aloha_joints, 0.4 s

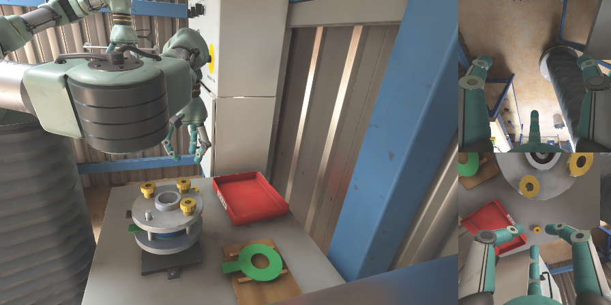R joints 85 54 -78 112 -132 121 86, 457 -276 190, 1 0 -100, -34 94 0, 42, tips 0 -29 146, 25 14 146, -25 14 146. L joints 117 46 -96 110 -108 118 -54, 438 221 329, 0 0 -100, 21 -98 0, 142, tips 0 82 147, 71 -41 147, -71 -41 147. Torso joints 379. Base. Camera 235 -782 462, 51 74 -43, 84 -54 5
[2.043, 0.797, -1.677, 1.913, -1.883, 2.066, -0.938, 1.00, 0.000, 0.082, 0.147, 0.071, -0.041, 0.147, -0.071, -0.041, 0.147, 1.482, 0.937, -1.363, 1.955, -2.303, 2.117, 1.504, 0.29, 0.000, -0.029, 0.146, 0.025, 0.014, 0.146, -0.025, 0.014, 0.146, 0.379, 0.000, 0.000, 0.000]

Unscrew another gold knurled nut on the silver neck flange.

[2.043, 0.797, -1.678, 1.911, -1.884, 2.066, -0.939, 1.00, 0.000, 0.082, 0.147, 0.071, -0.041, 0.147, -0.071, -0.041, 0.147, 1.350, 1.103, -1.186, 2.039, -2.368, 2.231, 2.279, 0.29, 0.000, -0.029, 0.146, 0.025, 0.014, 0.146, -0.025, 0.014, 0.146, 0.379, 0.000, 0.000, 0.000]
